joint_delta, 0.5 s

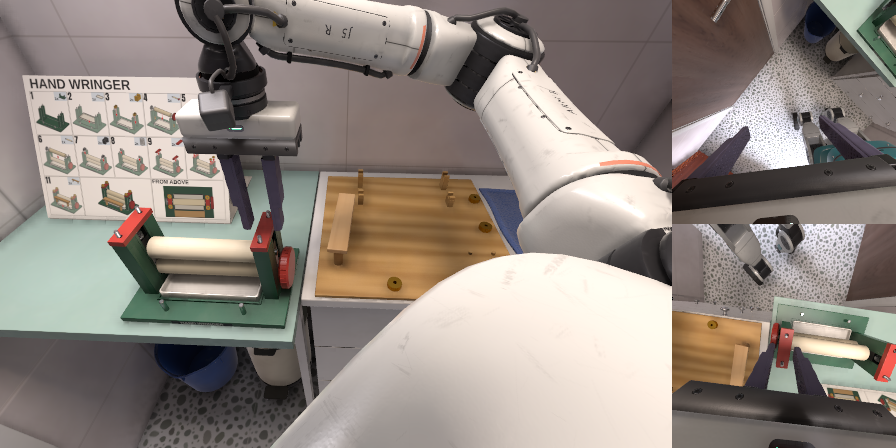R joints 104 51 -86 106 -77 102 -73, 432 -237 1043, 0 0 -100, 77 64 0, 34. L joints -12 129 43 110 135 -97 42, 335 286 1176, 0 0 -100, 0 -100 0, 128. Torso joints 359. Base. Head -48 42. Camera 126 -62 1335, 50 -55 -67, -74 -67 0

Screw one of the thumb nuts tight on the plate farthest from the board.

R500599526588520520418503
